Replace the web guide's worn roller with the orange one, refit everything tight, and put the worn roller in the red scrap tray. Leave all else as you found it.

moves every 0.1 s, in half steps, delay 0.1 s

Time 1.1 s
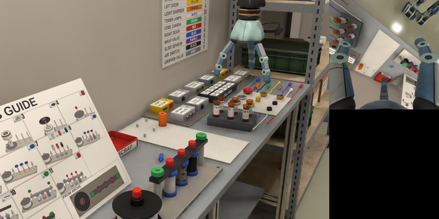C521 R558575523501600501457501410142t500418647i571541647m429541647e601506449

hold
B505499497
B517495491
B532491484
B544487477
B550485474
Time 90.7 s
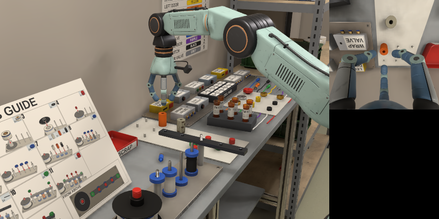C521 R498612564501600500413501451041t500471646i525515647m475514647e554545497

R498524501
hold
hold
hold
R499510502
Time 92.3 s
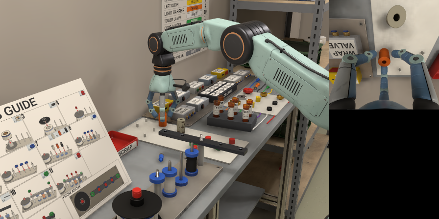C521 R497625564500600500413500451037t500473646i523513647m477513647e552550499

Rt500504500i495497500m505498500
Rt500504500i495498500m505498500
Rt500504500i495498500m505497500
Rt500504501i498499500m505497500
Rt500499500m502499499
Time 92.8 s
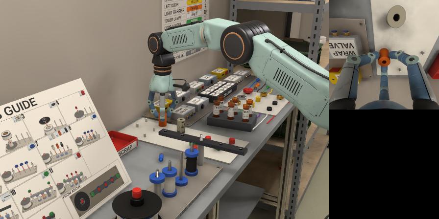C521 R497625564500600500413500451026t500479646i518511647m482510647e552550499

Rt500506497i490494495m509495495
Rt500511494i484491491m516491491
R500500500t500512494i483491491m516491491
R500494500
R500486500
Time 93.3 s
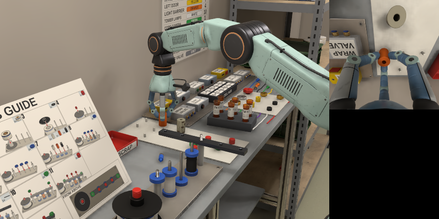C521 R497625564500600500413500451022t500480646i517510646m484509646e552550499

R500476500t500511495i484490491m516491491
R500472500t500512495m517491491
R500472500i483489491
R500478500i483489490m518491490
R500488500t500513494
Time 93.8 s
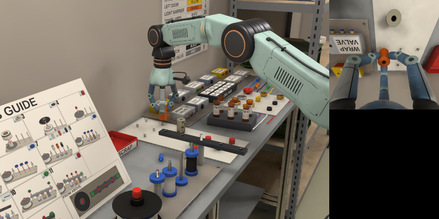C521 R497619564500600500413500451022t500480646i516510646m484509646e553548498

Ri482489490
Rt500514494m519490490
Rm519490489
R500496500t500515493i481488489m520490489
R501482498
R502466494i480488488m520489488
R502446476i480487488m521489488
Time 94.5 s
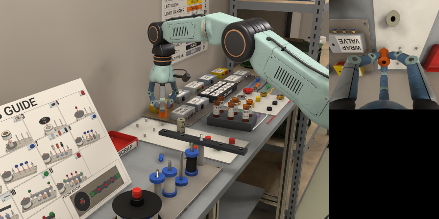C521 R497616564500600500413500451022t500480646i516509646m484509646e553547498

R504432453t500516493
R510430424
R514442400
R513458388
R515470380
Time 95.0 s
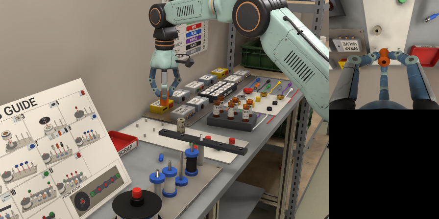C521 R499600549500600501413500451022t500480646i516509646m484509646e558527485

R515482378
R515490378
R513494379
R513498377
R515500378
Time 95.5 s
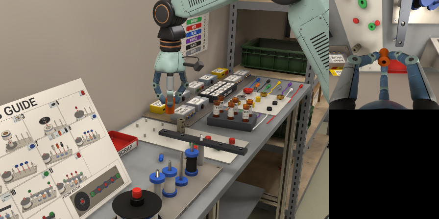C521 R504596515500600501413500450022t500480646i516509646m484509646e569508464

R516500376
R513498377
R513500379
R512502391
R512506408
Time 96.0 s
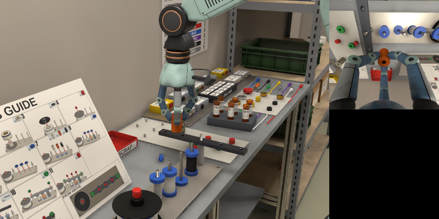C521 R508596482500600501413500450022t500480646i516509646m484509646e581499449

R506516437
R503522464
R500514485
hold
R500500500
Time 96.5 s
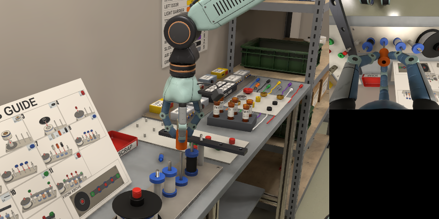C521 R510599467500600501413500450022t500480646i516509646m484509646e585498446

hold
R500502500
R500510500
R500520500
R500530500
R500536500
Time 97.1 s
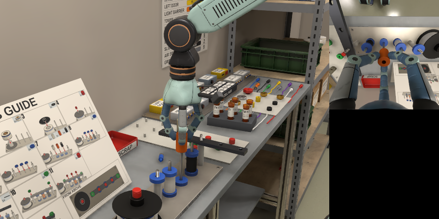C521 R510602467500600500413500450022t500480646i516509646m484509646e584498446

R499544502
R499554502
R500558500t500516492m521490488
R500554500
R500544500
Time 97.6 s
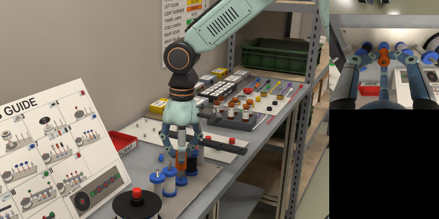C521 R510616467500600500413500450022t500481646i517509646m484509646e575501449

R500530500
R500514500
hold
hold
Rt500508496i489493495m511494495
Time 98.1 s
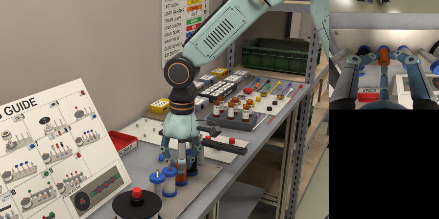C521 R510622466499600500413500450024t500479646i518510647m483510647e573502449

R500502500t500499500i499500500m501500500
Rt500498500i502501500m498501500
Rt500496500i503502500m497502500
Rt500493500i507504499m493504499
Rt500492501i507504500m492504500
Rt500496500i505503500m495503500
Rt500499500
R500492500
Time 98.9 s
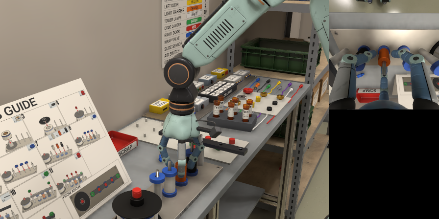C521 R510622467500600500413500450041t500471646i525514646m476514646e573502449

R500480500
R500462500
R500444500
R493430488t500497500i502501500m497501500
R481426468
